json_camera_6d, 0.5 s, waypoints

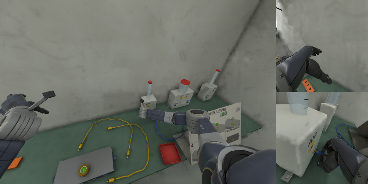R 135 196 850, -3 51 86, 94 -29 20, 3, tips 19 34 106, 19 58 107, 6 46 62, -10 43 55, -22 42 50. L -472 57 445, -34 21 92, 78 61 15, 96, tips 15 12 123, 21 -106 124, 4 -106 125, -13 -107 122, -28 -104 102. Base. Camera 705, 0 -79 -61
{"right": {"position": [0.135, 0.196, 0.850], "rotation": [-0.352, -0.810, 0.468, 0.935, -0.289, 0.204], "gripper": 0.003, "thumb": [0.019, 0.034, 0.106], "index": [0.019, 0.058, 0.107], "middle": [0.006, 0.046, 0.062], "ring": [-0.010, 0.043, 0.055], "little": [-0.022, 0.042, 0.050]}, "left": {"position": [-0.472, 0.057, 0.445], "rotation": [0.527, -0.765, 0.372, 0.780, 0.609, 0.147], "gripper": 0.096, "thumb": [0.015, 0.012, 0.123], "index": [0.021, -0.106, 0.124], "middle": [0.004, -0.106, 0.125], "ring": [-0.013, -0.107, 0.122], "little": [-0.028, -0.104, 0.102]}, "base": [0.000, 0.000, 0.000]}

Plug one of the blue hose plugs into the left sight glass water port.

{"right": {"position": [0.133, 0.192, 0.855], "rotation": [-0.353, -0.811, 0.467, 0.935, -0.289, 0.205], "gripper": 0.000, "thumb": [0.020, 0.046, 0.099], "index": [0.021, 0.045, 0.099], "middle": [0.006, 0.045, 0.063], "ring": [-0.010, 0.043, 0.055], "little": [-0.022, 0.042, 0.050]}, "left": {"position": [-0.471, 0.057, 0.445], "rotation": [0.527, -0.764, 0.372, 0.780, 0.609, 0.147], "gripper": 0.096, "thumb": [0.015, 0.012, 0.123], "index": [0.021, -0.106, 0.124], "middle": [0.004, -0.106, 0.125], "ring": [-0.013, -0.107, 0.122], "little": [-0.028, -0.104, 0.102]}, "base": [0.000, 0.000, 0.000]}
